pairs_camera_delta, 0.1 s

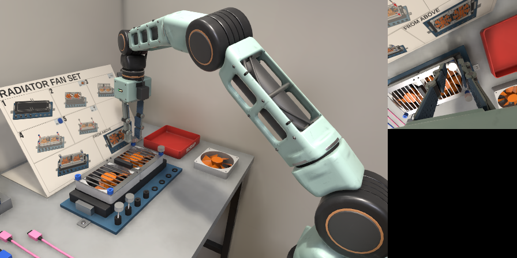R -192 15 881, -9 90 42, 59 -29 76, 29. Base. Camera 505, 9 -90 -42

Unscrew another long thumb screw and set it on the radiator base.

position x=+0 y=+2 z=+1 rotation rx=-0.8 ry=+7.7 rz=+3.5
